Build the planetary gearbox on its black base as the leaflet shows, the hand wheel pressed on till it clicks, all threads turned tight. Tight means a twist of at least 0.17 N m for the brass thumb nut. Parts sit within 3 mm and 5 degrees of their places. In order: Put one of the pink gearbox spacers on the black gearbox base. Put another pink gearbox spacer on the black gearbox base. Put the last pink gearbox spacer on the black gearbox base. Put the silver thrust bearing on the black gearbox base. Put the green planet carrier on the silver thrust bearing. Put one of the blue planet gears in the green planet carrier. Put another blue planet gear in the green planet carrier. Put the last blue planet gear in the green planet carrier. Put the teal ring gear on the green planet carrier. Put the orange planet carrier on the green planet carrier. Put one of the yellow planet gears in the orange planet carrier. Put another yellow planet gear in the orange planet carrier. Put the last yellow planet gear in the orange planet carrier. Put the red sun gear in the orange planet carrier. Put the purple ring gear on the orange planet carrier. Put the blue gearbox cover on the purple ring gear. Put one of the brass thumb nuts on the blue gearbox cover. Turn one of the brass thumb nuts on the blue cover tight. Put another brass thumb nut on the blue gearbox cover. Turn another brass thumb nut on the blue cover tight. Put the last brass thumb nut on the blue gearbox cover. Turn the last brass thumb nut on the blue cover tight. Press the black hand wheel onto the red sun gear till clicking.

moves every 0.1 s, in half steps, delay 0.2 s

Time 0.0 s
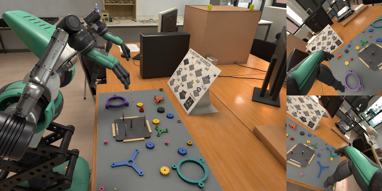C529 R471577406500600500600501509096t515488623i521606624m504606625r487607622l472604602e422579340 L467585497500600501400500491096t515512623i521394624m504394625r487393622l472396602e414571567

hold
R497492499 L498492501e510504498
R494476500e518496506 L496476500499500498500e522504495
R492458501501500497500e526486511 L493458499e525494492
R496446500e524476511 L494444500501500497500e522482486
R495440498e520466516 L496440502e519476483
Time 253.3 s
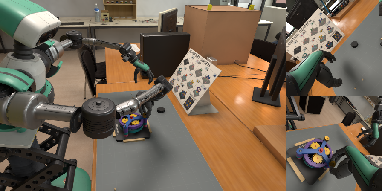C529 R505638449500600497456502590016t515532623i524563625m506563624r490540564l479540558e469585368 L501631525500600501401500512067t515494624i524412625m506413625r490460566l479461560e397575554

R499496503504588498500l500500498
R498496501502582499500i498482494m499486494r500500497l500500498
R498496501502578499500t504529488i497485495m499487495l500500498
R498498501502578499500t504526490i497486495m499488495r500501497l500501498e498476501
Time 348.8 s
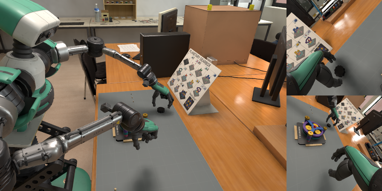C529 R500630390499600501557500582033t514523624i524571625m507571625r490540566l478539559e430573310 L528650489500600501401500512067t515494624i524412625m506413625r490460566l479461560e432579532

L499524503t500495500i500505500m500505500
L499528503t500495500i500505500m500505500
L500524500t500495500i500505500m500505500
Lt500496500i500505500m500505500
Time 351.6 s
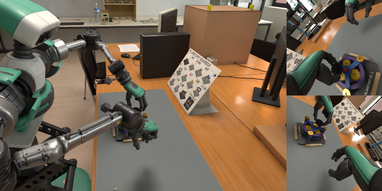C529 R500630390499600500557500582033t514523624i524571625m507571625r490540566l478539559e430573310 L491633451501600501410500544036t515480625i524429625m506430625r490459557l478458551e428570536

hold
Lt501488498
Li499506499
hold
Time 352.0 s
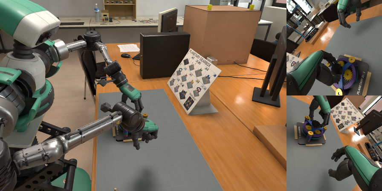C529 R500630390499600500557500582033t514523624i524571625m507571625r490540566l478539559e430573310 L488634447501600500411501546036t515481624i524430625m506430625r490457556l478458551e429571535

hold
L500504500501502502500
L498510501
L498512501501502502500
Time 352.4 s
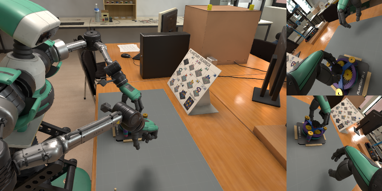C529 R500630390499600500557500582033t514523624i524571625m507571625r490540566l478539559e430573310 L488634447501600500411500546036t515481624i524429625m506430625r490457556l478458551e429571535

L500510500
L500510500
L500510500
L500506500
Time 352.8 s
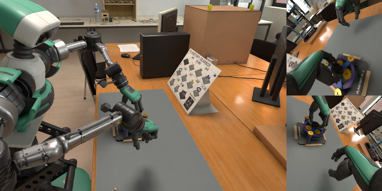C529 R500630390499600500557500582033t514523624i524571625m507571625r490540566l478539559e430573310 L488636447499600501412499547036t515481624i524429625m506430625r490457556l478458551e429572535

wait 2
L500500500t502477494i499511497m500510497r500500501l500501501
L500502500t504463487i498518495m499517494
L500506500t505458483i497522493m499520492
L500510500t505457483i497523493m499521492r499500500l500499499
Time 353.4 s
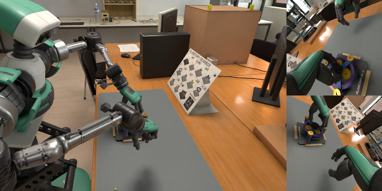C529 R500630390499600500557500582033t514523624i524571625m507571625r490540566l478539559e430573310 L488638447499600501412499547036t515480624i524429625m506430625r490457556l478458551e430573534

L500516500t505453479i497526491m500523490r499500499e503500497
L500524500t506448474i496528490m500525489
L498530501t507444469i495530488m500527487
L498534501
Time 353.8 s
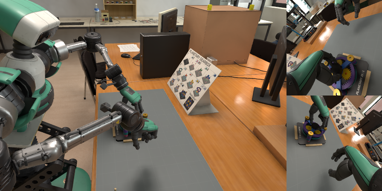C529 R500630390499600500557500582033t514523624i524571625m507571625r490540566l478539559e430573310 L488638447500600500412500547034t515479624i525430625m505431625r490457557l478458551e430573534

L501534502m501527487
hold
hold
hold
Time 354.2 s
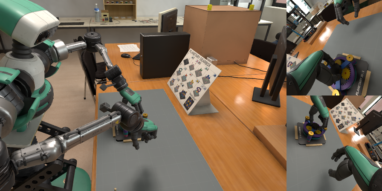C529 R499630390499600500557500582033t514523624i524571625m507571625r490540566l478539559e430573310 L488639447501600500412501548033t516480624i515430624m503433624r489457556l478458551e430573534

hold
L496520500
L496510500
L497504499
L497498499
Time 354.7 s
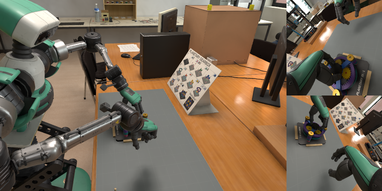C529 R499630390499600500557500582033t514523624i524571625m507571625r490540566l478539559e430573310 L488639447501600501412500547033t518480624i517430624m505433624r489457556l478458551e430573534

L497494499
L497492499
Lt504448474i503528490m500524489
Lt505444469i503531489m500526487
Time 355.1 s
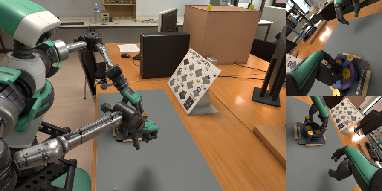C529 R500630390499600500557500582033t514523624i524571625m507571625r490540566l478539559e430573310 L488638447499600501412499547033t518479624i517430625m505432624r489457556l478458551e430573534

Li502531488
hold
Li501534486m507521489
hold
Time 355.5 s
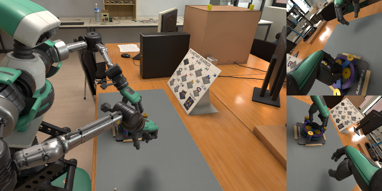C529 R500630390499600500557500582033t514523624i524571625m507571625r490540566l478539559e430573310 L488638447499600501412499547031t518478624i519428625m498436623r489457556l478458551e430572534

hold
hold
Lt513447470m494526486
hold
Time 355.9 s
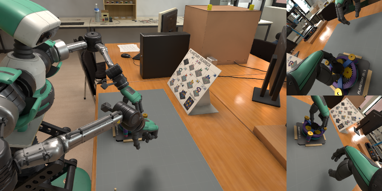C529 R500630390499600500557500582033t514523624i524571625m507571625r490540566l478539559e430573310 L488638448500600501412499547030t511477624i525430625m511432625r489457556l478458551e430572535

Lt521449470i495532486m494527485
hold
L495500498t522448469m496526486
L496504495
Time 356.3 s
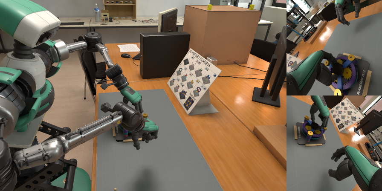C529 R500630390499600500557500582033t514523624i524571625m507571625r490540566l478539559e430573310 L488638448500600501412500547028t507475623i524431625m509433624r489457556l478458551e430572534

Li499532487m499523488
L493506490
Li499534486m501516491
Lt503448470i496533487m503505498
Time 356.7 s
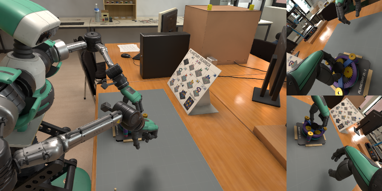C529 R500630391499600500557500582033t514523624i524571625m507571625r490540566l478539559e430573310 L489638449500600501412500547028t520477624i521430625m504440622r489457556l478458551e429572535

hold
hold
L492506482t500468488i497519495m500501500
L492504482t500496499i498501500m499500500
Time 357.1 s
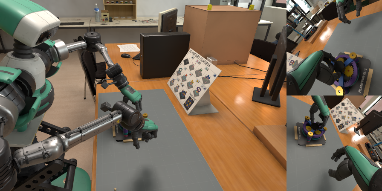C529 R500630391499600500557500582033t514523624i524571625m507571625r490540566l478539559e430573310 L489638450500600501412500547019t521475623i524428626m505453615r489457556l478458551e429572535

Lt501500500i498499500m500499500
L493502483t501500500i499498500m500498501
L494492492t501500499i499498500m500496501
L493478503500502500500t501500499i499497500m500495502
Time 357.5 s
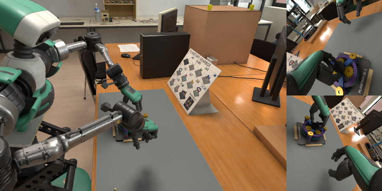C529 R500630390499600500557500582033t514523624i524571625m507571625r490540566l478539559e430573310 L489638449500600501412499547022t520478624i523427626m505454614r489457556l478458551e429572535

L491466530t499506500i500493500m500481507r500501502l500501501e472482525
L489464561501498497500t497510501i501490500m501472509r500500504l501502505e452482540
Re500494500 L485474582t496507501i501494499r500501504l501503505e435494551
L483484588t496503501i501499500m501487504r500502506l501501505e430500549
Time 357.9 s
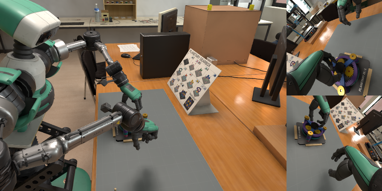C529 R500630390499600500558500582033t514523624i524571625m507571625r490540566l478539559e429573309 L488634451500600501412499548030t521480623i522423626m505446617r490457556l478458551e427571537

L482488586i501503499m501495501
L481488584i500504500m500498501r500500502l500500503
L481486584t499499500r500500502
L480486587m500499500
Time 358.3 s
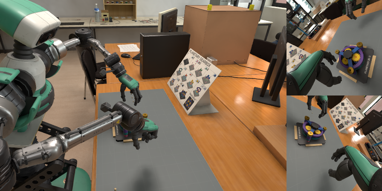C529 R500630390499600500557500582033t514523624i524571625m507571625r490540566l478539559e430573310 L484630469501600501411500546052t516487625i524418625m506422625r490460563l478460557e412570548

L482486586m500499500r500500502l501500501
L481488579r500500501
L485490563
L490494543
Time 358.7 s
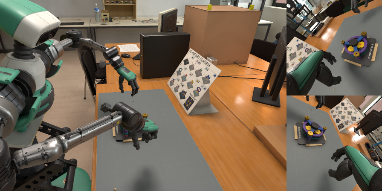C529 R500630390499600500557500582033t514523624i524571625m507571625r490540566l478539559e430573310 L481627487501600501411500546050t515486625i523421625m506421625r490459565l478461559e395573554

L496496521
hold
hold
L500500500
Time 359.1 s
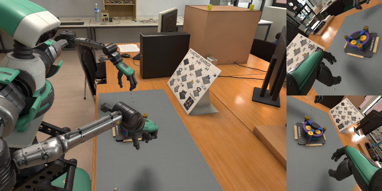C529 R500630390499600500557500582033t514523624i524571625m507571625r490540566l478539559e430573310 L478626497501600501411500546050t515486625i523421625m506421625r490459566l479461560e387575556

hold
hold
hold
hold
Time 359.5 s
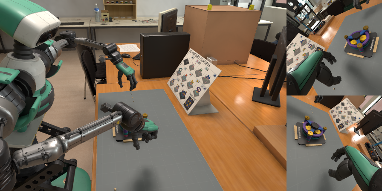C529 R500630390499600500557500582033t514523624i524571625m507571625r490540566l478539559e430573310 L478626497501600501411500546050t515486625i523421625m506421625r490459566l479461560e387575556

hold
hold
hold
hold
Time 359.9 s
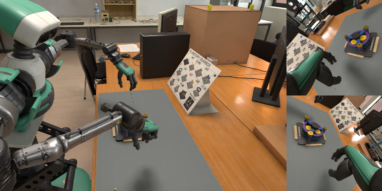C529 R500630390499600500557500582033t514523624i524571625m507571625r490540566l478539559e430573310 L478626497501600501411500546050t515486625i523421625m506421625r490459566l479461560e387575556

done
